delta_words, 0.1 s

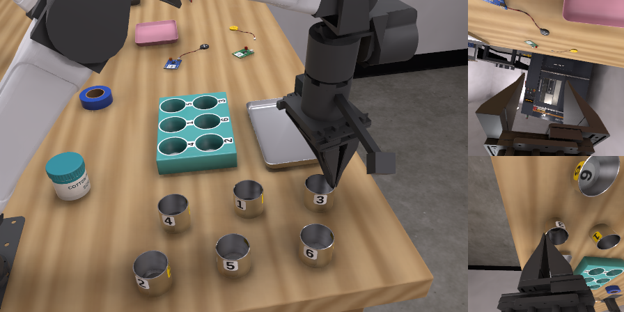R 116 400 439, -2 100 9, -91 1 -41, 2. L -133 330 959, 86 51 -6, 6 2 100, 75. Camera 439, -3 63 78, 100 4 0

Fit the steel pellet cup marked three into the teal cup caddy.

R left 2 up 12 near 1 tipleft 1 close 2
